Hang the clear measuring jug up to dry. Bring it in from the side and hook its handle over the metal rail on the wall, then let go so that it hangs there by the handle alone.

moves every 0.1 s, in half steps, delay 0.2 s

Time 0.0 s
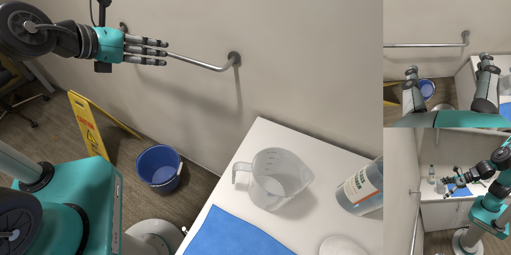C553 R465563357556555562579485441106t500436622i519562623m500562623r481562623

hold
R514504495500502500500t500503500i500496500m500496500r500496500
R535508488498504502500t500507500i500493500m500493500r500493500
R563514474496508502500t500510500i500490500m500490500r500490500
R582516461494510504500t500511499i500490499m500490499r500490499
R591518449494512504500t500509499i500490499m500490499r500490499
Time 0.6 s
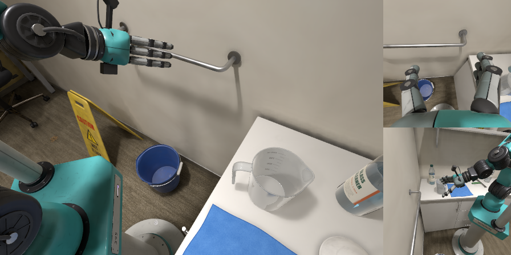C553 R470564355557556560578485440101t500441622i519557624m500557624r481557624

R589518441494514506500t500508500i500489500m500489500r500489500
R582518433496516506500t500506500i500489500m500489500r500489500
R578518425498516506500t500506500i500488500m500488500r500488500
R571516418498516506500t500507500i500490500m500490500r500490500
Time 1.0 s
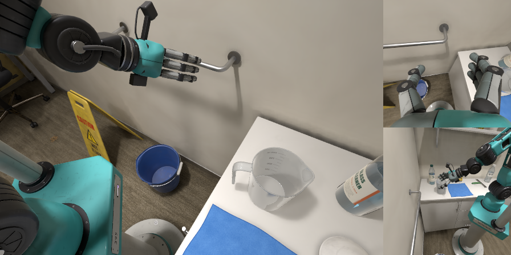C553 R489568345560560552573485433078t500451622i519544623m500544623r481544623

R567516414498516506500t500508499i500495500m500495500r500495500
R561518410500516504500t500509499i500497500m500496500r500496500
R557520411500518504500t500510500i500498500m500498500r500498500
R555522407502518506500t500504500i500495500m500495500r500495500
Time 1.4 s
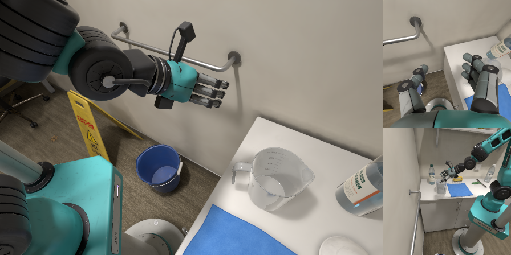C553 R504572327563563545566487426061t500458622i519534623m500534623r481534623

R553522407504518506500t500499500i500499500m500499500r500499500
R551526405504520504500t500501500
R549530407504522504500t500502500i500501500
R549538411506524504500t500511499i500496500m500496500r500496500
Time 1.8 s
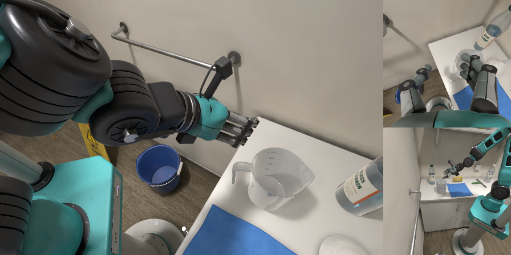C553 R516577308566565538556492417054t500463622i519531623m500531623r481531623

R553544415508524502500t500501500i500501500m500501500r500501500
R550548427508524500500t500502500i500499500m500499500r500499500
R547548441506522500500t500498500i500502500m500502500r500502500
R538542462506518500500
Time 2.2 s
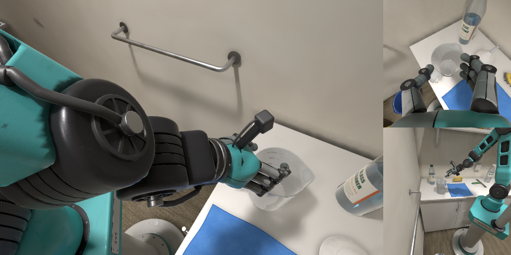C553 R527585290570565530541497409048t500467622i519531623m500531623r481531623

R529532476504514498500
R515520489502508498500
hold
hold
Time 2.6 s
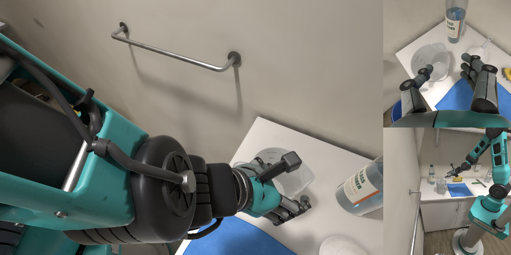C553 R534593282574563524530500405050t500466622i519532623m500532623r481532623

R500498500
hold
R510514501500502500500t500504500i500496500m500496500r500496500
R524536505500504500500t500505500i500495500m500495500r500495500
R534554506i500495500m500495500r500495500
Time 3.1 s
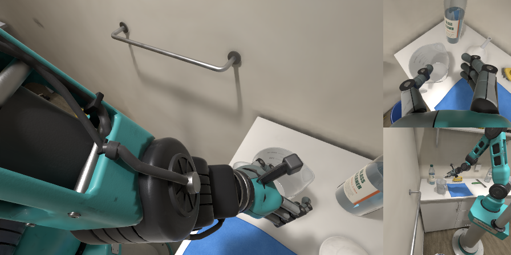C553 R534593282574563523530500405051t500466622i519532623m500532623r481532623

R532562506500502500500t500505500i500495500m500495500r500495500
R526560504t500505500i500495500m500495500r500495500
R518556505t500505500i500495500m500495500r500495500
R512544503t500505500i500495500m500495500r500495500
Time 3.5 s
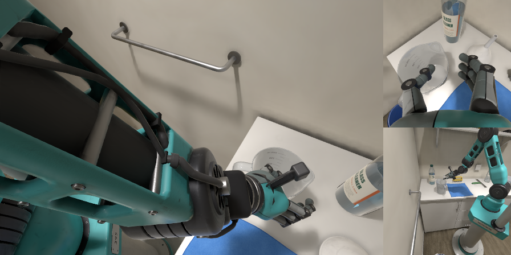C553 R540603283575563522528500404042t500470622i519527623m500527623r481527623

R506534502t500505500i500495500m500495500r500495500
R502520500t500505500i500495500m500495500r500495500
Rt500505500i500495500m500495500r500495500
Rt500505500i500495500m500495500r500495500
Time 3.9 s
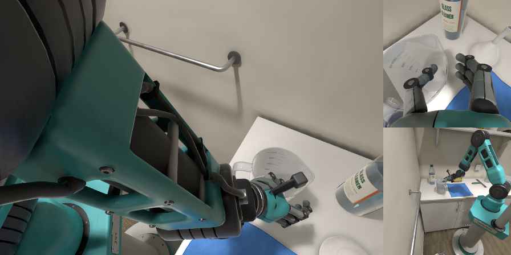C553 R543612284575563522528500404031t500475622i519522623m500521623r481521623

Rt500505500i500495500m500495500r500495500
Rt500505500i500495500m500495500r500495500
Rt500505500i500495500m500495500r500495500
Rt500505500i500495500m500495500r500495500
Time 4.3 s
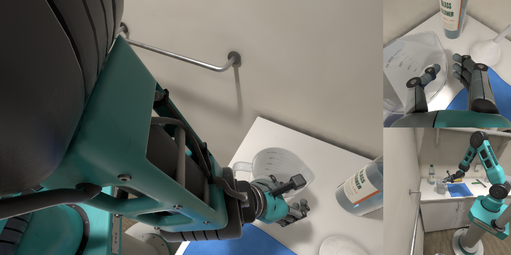C553 R543614284575563522528500404020t500481622i519516623m500516623r481516623

Rt500505500i500495500m500495500r500495500
Rt500505500i500495500m500495500r500495500
Rt500505500i500495500m500495500r500495500
Rt500505500i500494500m500494500r500494500
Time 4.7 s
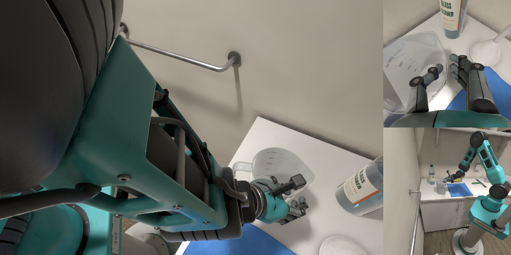C553 R543614284575563522528500404009t500486622i519511623m500510623r481510623

Rt500505500i500495500
Rt500505500
Rt500506497i500497498m500496498r500497498
Rt500514492i500492496m500492496r500493496
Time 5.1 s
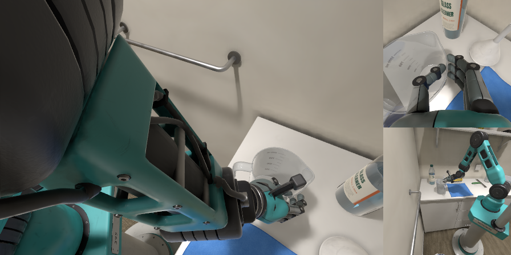C553 R543613284575563522528500404000t500490622i519505624m500505624r481505624

Rt500522486i500488493m500487493r500488493
Rt500522486i500488493
Ri500487493m500487493r500488494
hold
R498484502498498500500i500488494
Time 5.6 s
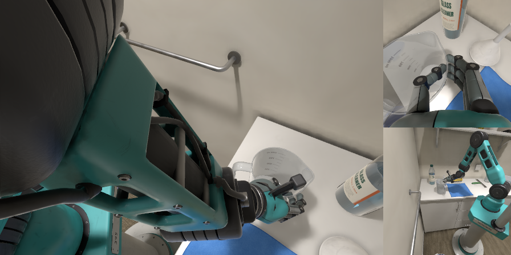C553 R543614284575563522528500404000t500492621i519504623m500504623r481504623

R496460502494494500500
R492444504486484501500
R486440507478474501500
R484446509474468501500
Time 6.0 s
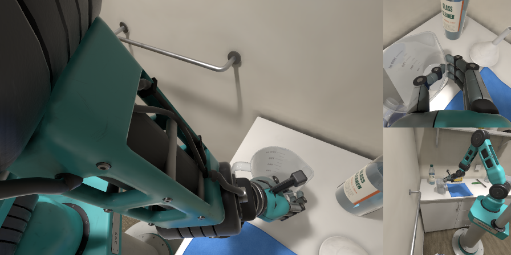C553 R543610284574563522530498405000t500492621i519503622m500504623r481505623

R483456511472468502500t500522487i500490496r500486494
R483464513472468502500
R481466513472466502500
R479468513474466501500
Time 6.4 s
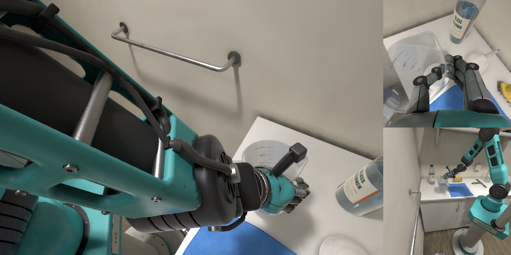C553 R540599286569568525548482414000t500492621i519503622m500504623r481505623

R477470515474466501500
R475472517474466501500
R473474518474466500500
R471474520474466500500
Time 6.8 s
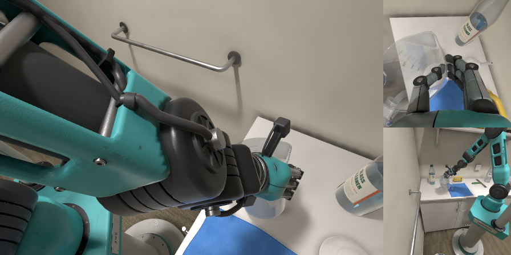C553 R535593289562573527567467434000t500492621i519503623m500504623r481504623

R469476522472466500500
R467478522472466500500
R465480522474464500500
R463480522474464500500
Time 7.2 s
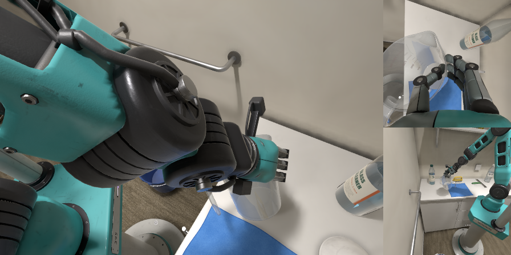C553 R529588293556578527580456460000t500492621i519503623m500504623r481504623

R463480526474466500500
R462482528474466500500
R459484526476466499500
R457486526476464499500
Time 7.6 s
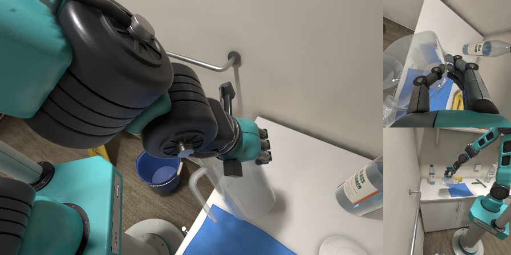C553 R521584298551582525586450490000t500492621i519503623m500504623r481504623

R458486528474464498500
R458486530474464498500
R456488531474466500500
R454490531474466500500
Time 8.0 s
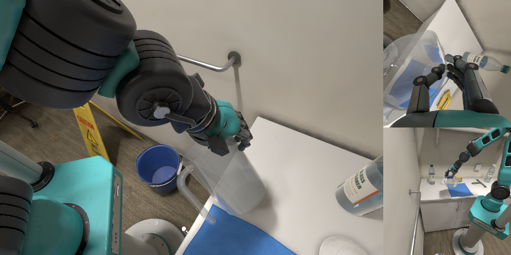C553 R513581303546586522584450521000t500492621i519503623m500504623r481503623

R452490533476464499500
R452490535476464499500
R452492535476464497500
R452494535476464497500
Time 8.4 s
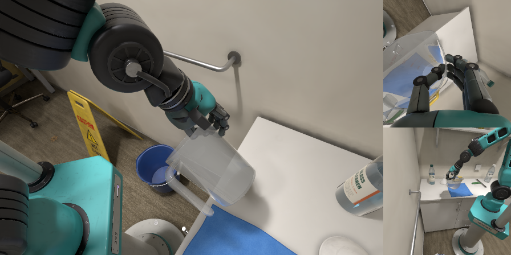C553 R503578310542589517574455550000t500492621i519503623m500504623r481503623

R450496535476464499500
R450496537474464500500
R450496537474464500500
R450498537476464499500
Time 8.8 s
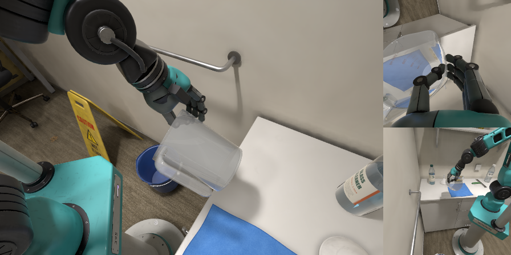C553 R492577317540591513557465574000t500492621i519504623m500504623r481503623

R450500537476464499500
R448500537476464499500
R448500537476464499500
R450500539476464499500
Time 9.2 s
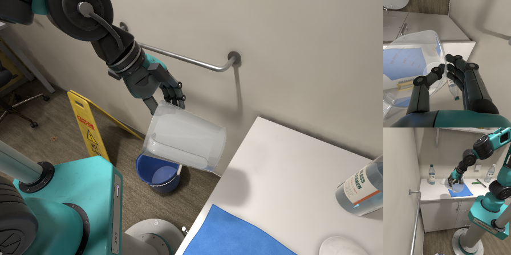C553 R482577324538592507534479591000t500492621i519504623m500504623r481503623

R450502539476462499500
R450504539474462501500
R452504537476464501500
R452504539476464501500
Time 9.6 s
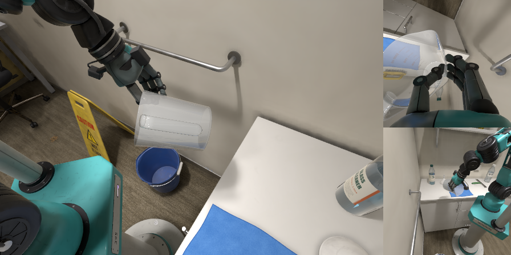C553 R471577332538592501509495600000t500492621i519504623m500504623r481503623

R452504537476464501500
R454506539476464501500
R458506536476464501500
R458506534476464501500
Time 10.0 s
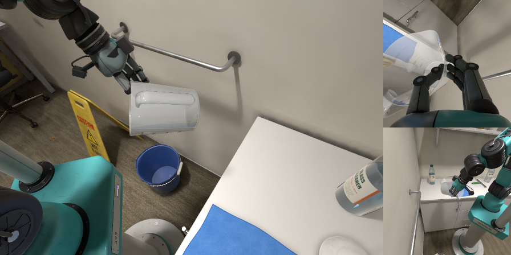C553 R460578340538592495482513598000t500492621i519504623m500504623r481503623

R460508534476464501500
R462508534476464503500
R466508534476464503500
R468508532476464503500
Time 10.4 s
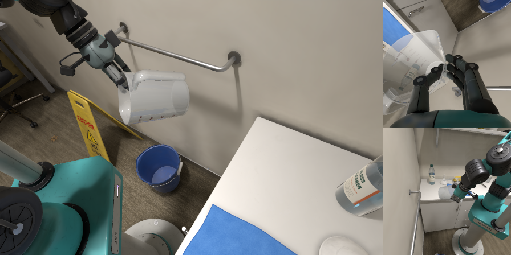C553 R451579347539591489458528586000t500492622i519504623m500504623r481503623

R472510530476464505500
R476508527476464505500
R480508527476464505500t500523486i500490495m500488495r500487493
R483508525476464505500
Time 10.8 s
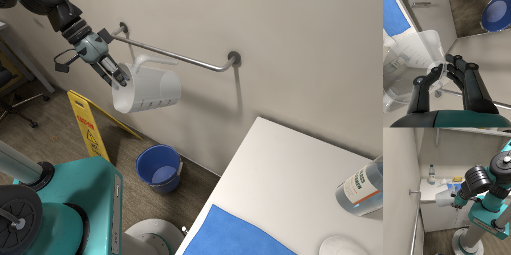C553 R445581353540590484436540566000t500491622i519503623m500504623r481503623

R487508523478464507500
R491508519480466507500
R497506514482470507500
R501506510484478505500
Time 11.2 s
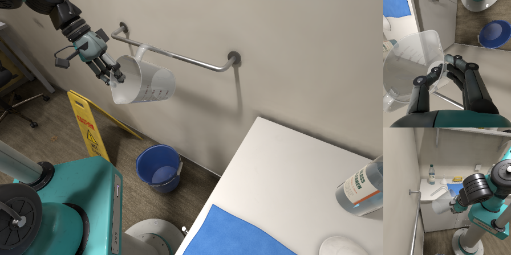C553 R441583358540589479420545540000t500491622i519503623m500504623r481503623

R502502508490484503500
R500502504494492500500
R500500500498496500500
hold
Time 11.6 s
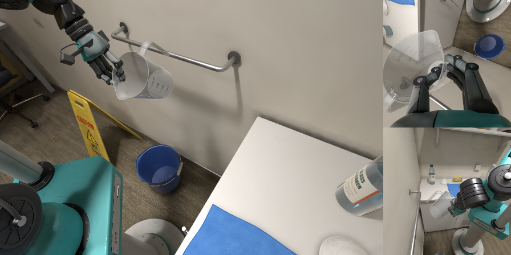C553 R441585361540588476413545521000t500491622i519503622m500504623r481503623

Ri500491496m500488494r500487492
hold
R507504512500500494500
R516510531499498488500
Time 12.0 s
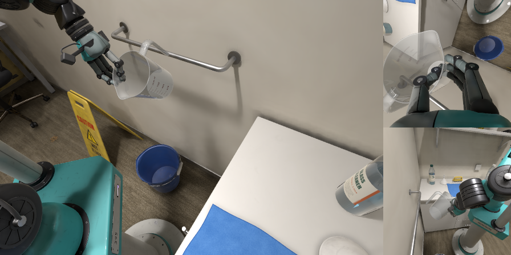C553 R441585361540588476413545518000t500491622i519503622m500504623r481503623

R525520547499496484500
R531532552499496486500
R533544554499498490500
R535554554
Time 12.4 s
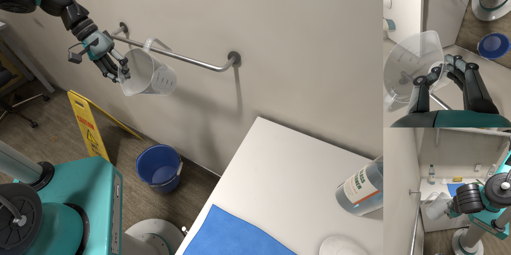C553 R444587366546585476415550517000t500491622i519503622m500504623r481504623

R533560550498498498500
R533562546498498500500
R526556541
R522550533500500500500
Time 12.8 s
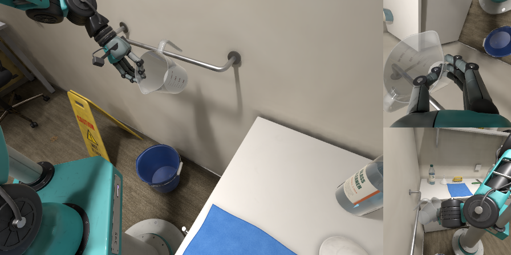C553 R451598377550583476417554515000t500491622i519503622m500504623r481504623

R513540523500500500500t500523485i500492497r500487493
R509530514500500500500
R504520506
R502516504
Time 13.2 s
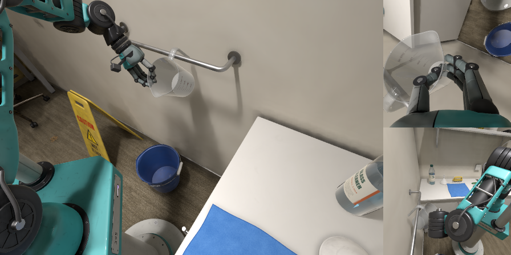C553 R455609384549583475417553515000t500491622i519503623m500504623r481504623

R502510502
hold
hold
R498500500t500522486r500488494
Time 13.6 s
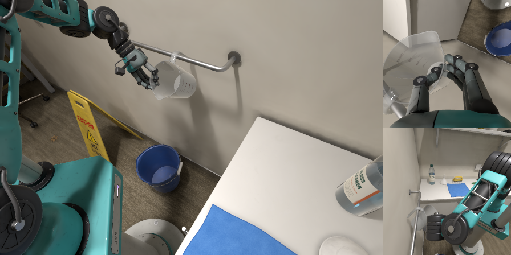C553 R456612385549583475417553515000t500492621i519503623m500504623r481504623

R500502502t500511494i500496498m500494497r500494497
R500504502504500498500t500499500i500500501m500500501r500500501
Ri500501500m500501500r500501500
R500502500m500501500r500501500
Rt500501499i500502499m500501499r500501499
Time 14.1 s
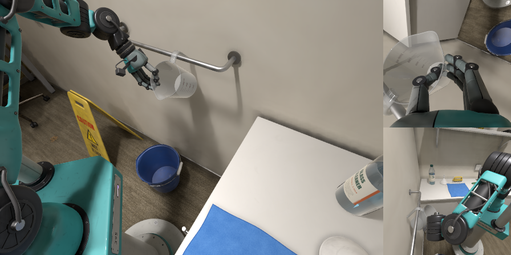C553 R456613385550583476417554516000t500489622i519504623m500504624r481504623

R500500500t500500499i500502500m500502500r500502500
R498494496t500496499i500506500m500506500r500507500
R493488490502500498500t500491499i500511500m500511500r500511500
R485474479508500496500t500487500i500513500m500513500r500513500
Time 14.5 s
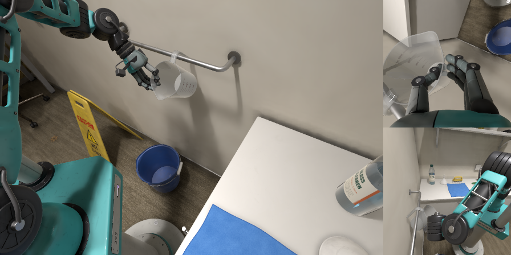C553 R456613385550583477417554516002t500488622i519505623m500506623r481506623

R478460467512500493500t500487500i500514500m500514500r500513500
R471444456517500489500t500488500i500513500m500513500r500513500
R463436446521500485500t500488500i500513500m500513500r500512500
R461434442523500485500t500488500i500513500m500512500r500512500
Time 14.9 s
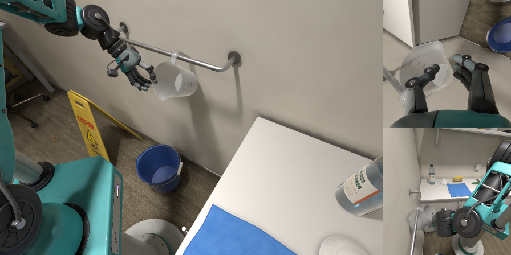C553 R453606380553583482419556519028t500477622i519519623m500519623r481519623

R465440446523500485500t500487500i500513500m500512500r500512500
R476456459517502487500t500491500m500509500r500509500
R485474475512502491500t500495500r500506500
R493488488
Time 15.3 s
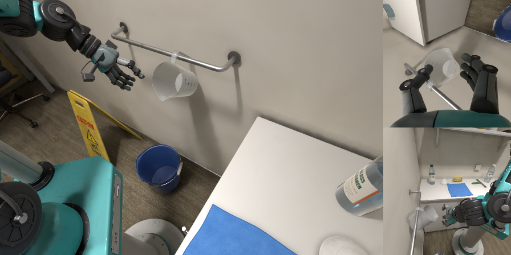C553 R446593369562578496426560529054t500464622i519534623m500533623r481533623

hold
R498500500500500500500
hold
hold
